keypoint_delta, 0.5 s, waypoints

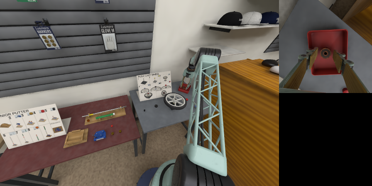R 601 756 999, 0 100 0, 73 0 -69, 58. Camera 798, 0 66 75, 100 0 0

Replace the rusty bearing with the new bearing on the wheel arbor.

R501440474
